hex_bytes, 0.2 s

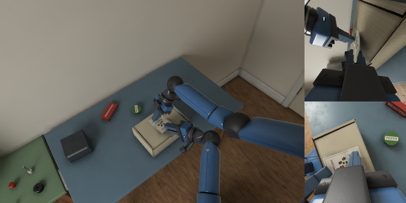R -57 902 588, -46 86 -23, -45 0 89, 0. L 7 891 524, -78 36 51, 24 93 -29, 14. Base. Camera 1000, -6 79 61, 100 8 0

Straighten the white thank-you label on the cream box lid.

800800800800800800FFF800800800800800800D8E800800800
